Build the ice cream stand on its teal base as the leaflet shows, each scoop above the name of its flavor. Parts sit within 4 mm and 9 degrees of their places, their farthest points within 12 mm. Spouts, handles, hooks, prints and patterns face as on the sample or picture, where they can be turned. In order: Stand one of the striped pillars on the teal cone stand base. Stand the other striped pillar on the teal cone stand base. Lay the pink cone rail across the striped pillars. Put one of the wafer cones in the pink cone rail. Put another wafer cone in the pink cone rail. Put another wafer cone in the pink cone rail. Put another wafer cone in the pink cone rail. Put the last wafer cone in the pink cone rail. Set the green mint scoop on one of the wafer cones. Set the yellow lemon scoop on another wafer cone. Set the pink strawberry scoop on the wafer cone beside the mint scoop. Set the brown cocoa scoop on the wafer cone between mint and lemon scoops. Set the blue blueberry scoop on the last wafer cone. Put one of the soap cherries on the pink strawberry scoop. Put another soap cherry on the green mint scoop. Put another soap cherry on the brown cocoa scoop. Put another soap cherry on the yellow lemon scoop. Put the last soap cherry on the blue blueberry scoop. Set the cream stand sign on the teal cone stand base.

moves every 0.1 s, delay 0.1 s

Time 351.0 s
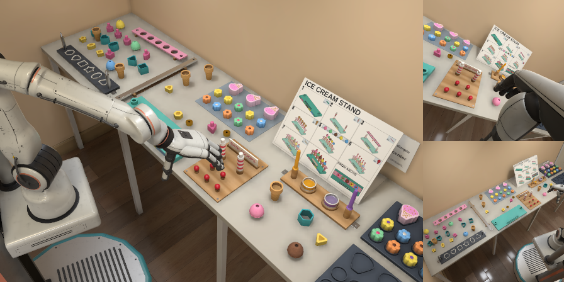C545 R479741463499600500590501544136t521485675i530648677m506649678r482650673l460647646e355645459

hold
Ri499500500m500498500
Ri497500500m500473498r500485502l500497502
Ri494500500m501437479r501441491l502469509
Ri493500499m502424446r502417458l509424494
Rm503448440r503433425l510415454
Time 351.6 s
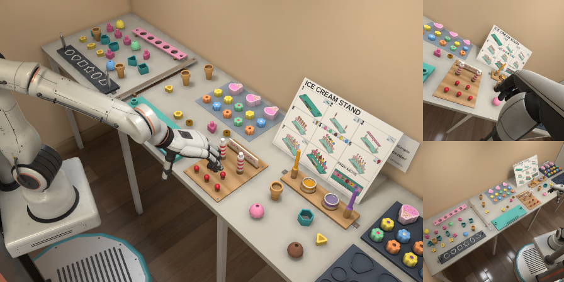C545 R479741463499600500590501544125t521485675i526648677m506614673r482623674l461636651e355645459

Rm502480459r502471437l506449436
Rm501496485l501487453
R500500500m500499491l500502483
Ri500501500r501500497l501502492
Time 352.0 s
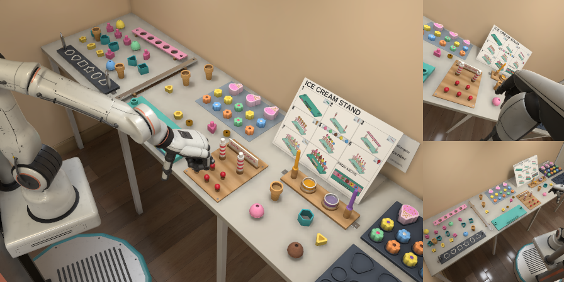C545 R479741463499600500590501544097t521484675i522643678m509562611r485557596l469554591e355645459

R501497504t500506501i500496500
R504492510500499500500t500511501i500490500
R509493521500497500500t500514501i500488500
R515500533500496500500t500513500i500489500
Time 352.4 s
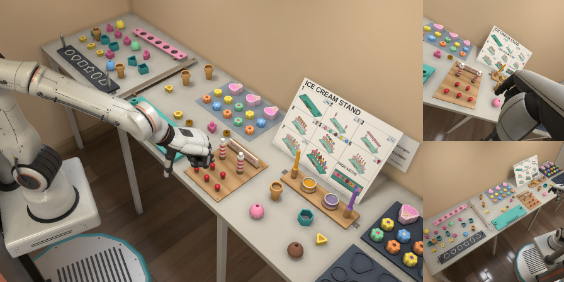C545 R480739465499600500590501544087t522491676i522637678m509562606r486557594l470556585e355645459

R518507542500495500500t500512500i500488500
R520512546501494499500t500512500i500489500
R519514546501494499500t500513500i500489500
R519515545501495499500t500512500i500489500
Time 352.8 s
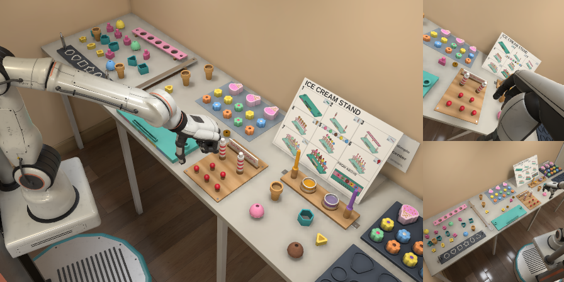C545 R487742482499600499586501551063t522507677i522621678m509562606r486557594l470556585e364645458

R519516545501495499500t500510500i500490500
R520516545501495499500t500509500i500495500
R520516545501495498500t500503500i500497500
R519516544502494498500t500503500
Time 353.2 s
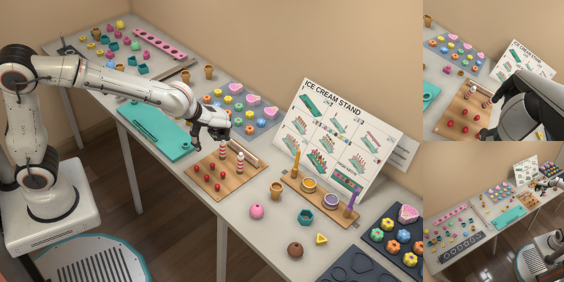C545 R496749502498600499582502558043t522521677i522609678m509562606r486557594l470556585e379646461

R518517542502494499500i500496500m500500499r499500499
R517518540501495499500t500509499i500489499m500500496r499501497l500500497
R513516532501497498500t500501500i499500500m501500500r500501500l500500499
R508513521502498498500m500500501r500500501l500500501
